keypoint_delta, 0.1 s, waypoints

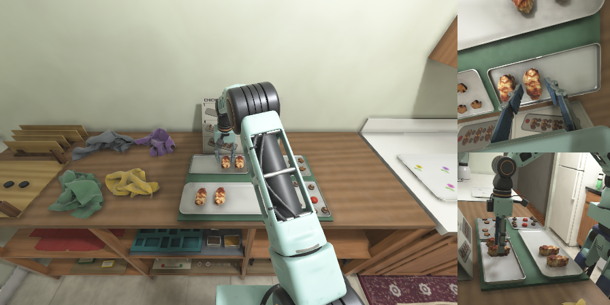R -17 625 628, -1 100 0, -100 -1 -3, 56. Base. Camera 1569, 0 68 73, 100 0 0

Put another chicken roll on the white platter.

R500510500500500500500500500 B500500500
